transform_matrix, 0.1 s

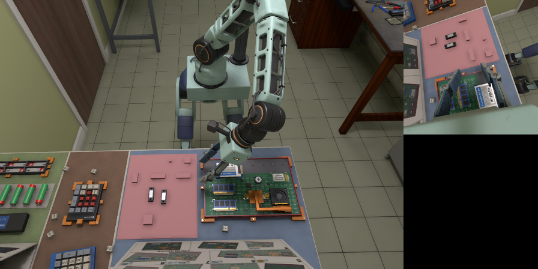R 512 -37 925, 0 -52 -85, -100 1 0, 59. Base. Camera 922 -45 1648, -60 0 -80, 2 100 -2
matrix: -0.007 -1.000 -0.004 0.512 -0.852 0.008 -0.523 -0.037 0.523 -0.001 -0.852 0.925; gripper: 0.059
base: 0.000 0.000 0.000

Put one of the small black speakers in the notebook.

matrix: -0.004 -1.000 0.007 0.529 -0.843 -0.001 -0.538 -0.093 0.538 -0.008 -0.843 0.926; gripper: 0.056
